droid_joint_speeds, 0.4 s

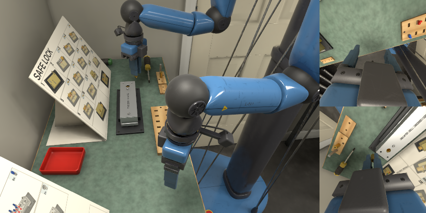R joints -8 -4 109 0 -106 -131, 406 -168 104, 0 0 -100, 65 76 0, 11. L joints 16 -15 121 0 -107 -45, 330 286 114, 0 0 -100, -49 -87 0, 75. Torso joints 828. Base. Camera 419 570 575, -11 -74 -67, -99 13 2

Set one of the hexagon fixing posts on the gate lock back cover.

[-0.07, 0.30, -0.33, -0.01, 0.04, -1.23, 1.00, 0.00, -0.01, 0.01, 0.00, 0.00, 0.00, 0.20, 0.000, 0.000, 0.000, 0.000]
